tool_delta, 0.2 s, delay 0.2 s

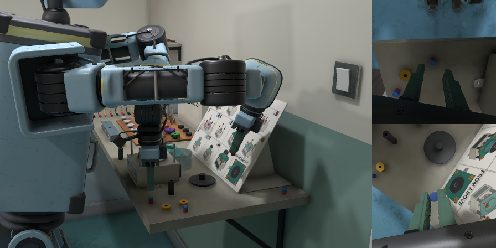R 146 390 1131, -31 94 13, 41 1 91, 13. L -95 470 1056, 1 100 1, -11 -1 99, 30. Base. Camera 529, 0 27 96, 100 -1 0

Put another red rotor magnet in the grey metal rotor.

R500501500500500500497 L500501508501500500500 B500500500
